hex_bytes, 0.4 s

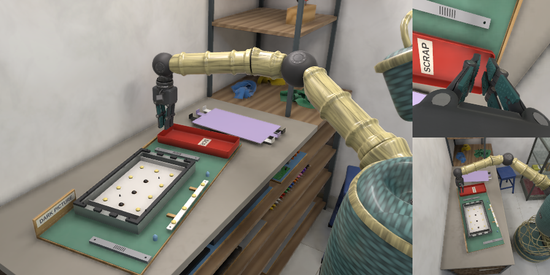R -148 648 1382, -1 100 0, -89 -1 46, 15. Camera 741, 1 46 89, 100 -1 0

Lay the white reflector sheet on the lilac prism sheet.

AED74A753812802A67BB6
